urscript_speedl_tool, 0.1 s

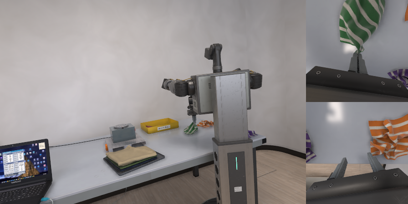R 618 428 1794, 0 100 0, -56 0 83, 62. L 347 425 1641, 0 100 0, 100 0 7, 2. Base. Camera 545, -1 12 99, 99 11 0

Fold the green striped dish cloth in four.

speedl(in_tool([0.000, 0.000, 0.000, 0.00, 0.00, 0.00]), a=5) # right
rq_move(112) # right
speedl(in_tool([0.034, -0.016, -0.143, -0.03, -0.07, 0.69]), a=5) # left
rq_move(255) # left
set_base([0.000, 0.000, 0.00])
